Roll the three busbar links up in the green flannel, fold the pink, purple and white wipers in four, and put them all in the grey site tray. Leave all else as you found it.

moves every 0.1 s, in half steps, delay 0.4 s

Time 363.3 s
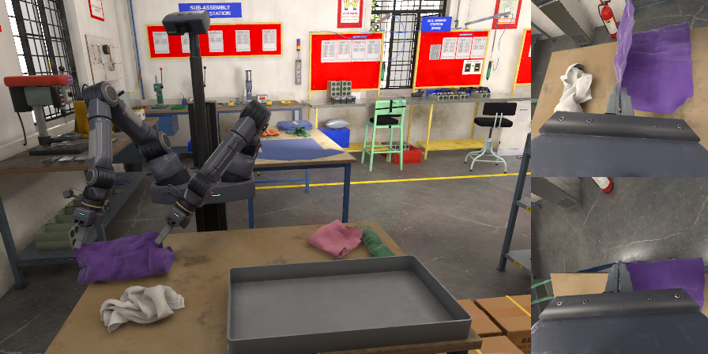C519 R346640495470588463490536593002e353525563 L409640501439572465489536593002e491545557

R498544544487496491500 L498546542488494486500e440506492
R501536539488498493500 L501542539489496490500e458516490
R502530534489498497500 L501536537490498494500
R504528532489498498500 L502532533491498498500
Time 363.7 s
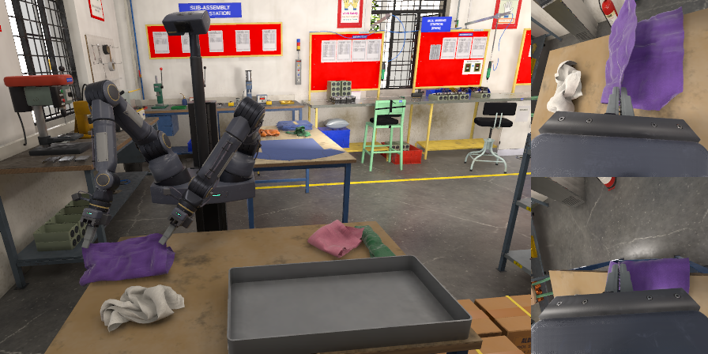C519 R346645504473586456490543590002e352525564 L409646510444572459490543590002e484542557

R503524530491500498500 L503528530492500500500
R503520530491500498500 L503524528494500499500
R503516528492500500500 L501516531494500499500
R502516533492500500500 L502508533492500500500
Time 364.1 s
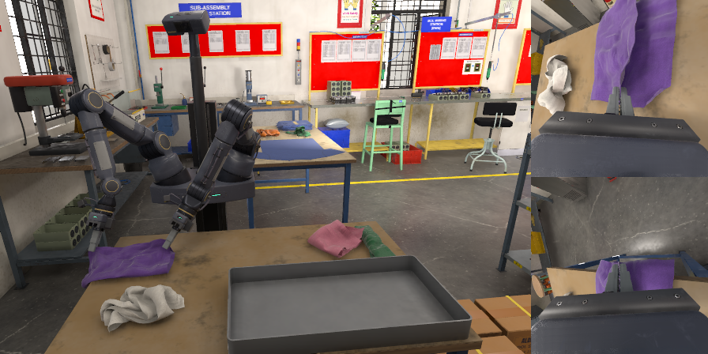C519 R345655513479583449491551586002e337533564 L408656519452573451491551585002e474545555

R503514536492500500500 L505504536492500500500
R503510538492500500500 L505502538491500498500
R505508536492500500500 L503502536491500498500
R505506530494500499500 L503502530494500499500
